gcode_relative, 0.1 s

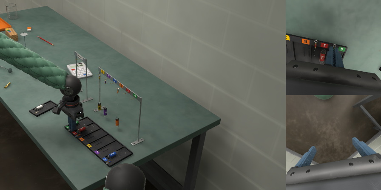R 641 24 213, 0 0 -100, 0 100 0, 110. L 394 712 22, 0 0 -100, -69 72 0, 3. Camera 644 -521 998, 3 84 -54, 100 1 7

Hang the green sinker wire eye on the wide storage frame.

T2 G91 G1 X-0.2 Y-0.7 Z2.1 A0.0 B0.0 C0.0 S1.6
